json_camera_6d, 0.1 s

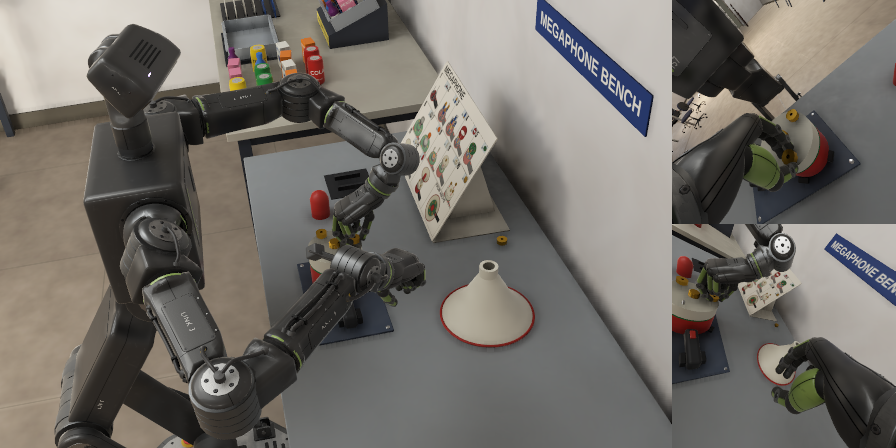R 114 127 1436, 20 67 71, 55 -68 49, 19, tips 15 30 124, 24 64 125, 6 64 125, -10 40 66, -21 39 59. L 39 29 1718, 7 81 59, 99 -13 5, 14, tips 18 -29 124, 25 -60 125, 6 -56 124, -10 -43 56, -22 -42 51. Base. Camera 1163, -8 -80 -59
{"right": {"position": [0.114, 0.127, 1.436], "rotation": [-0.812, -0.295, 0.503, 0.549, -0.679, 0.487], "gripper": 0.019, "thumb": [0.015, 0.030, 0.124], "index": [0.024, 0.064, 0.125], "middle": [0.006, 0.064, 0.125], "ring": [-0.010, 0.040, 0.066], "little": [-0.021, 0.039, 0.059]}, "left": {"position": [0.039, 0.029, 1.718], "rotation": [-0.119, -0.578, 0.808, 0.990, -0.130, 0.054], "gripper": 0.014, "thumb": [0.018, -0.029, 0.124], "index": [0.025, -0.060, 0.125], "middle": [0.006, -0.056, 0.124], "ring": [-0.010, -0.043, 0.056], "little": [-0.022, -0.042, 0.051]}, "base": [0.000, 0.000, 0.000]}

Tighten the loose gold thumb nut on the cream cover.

{"right": {"position": [0.114, 0.127, 1.436], "rotation": [-0.812, -0.296, 0.503, 0.549, -0.680, 0.487], "gripper": 0.020, "thumb": [0.015, 0.029, 0.124], "index": [0.024, 0.064, 0.125], "middle": [0.006, 0.064, 0.125], "ring": [-0.010, 0.040, 0.066], "little": [-0.021, 0.039, 0.059]}, "left": {"position": [0.039, 0.028, 1.720], "rotation": [-0.117, -0.581, 0.805, 0.990, -0.130, 0.050], "gripper": 0.000, "thumb": [0.011, -0.053, 0.115], "index": [0.022, -0.047, 0.120], "middle": [0.006, -0.048, 0.120], "ring": [-0.010, -0.044, 0.056], "little": [-0.021, -0.042, 0.051]}, "base": [0.000, 0.000, 0.000]}
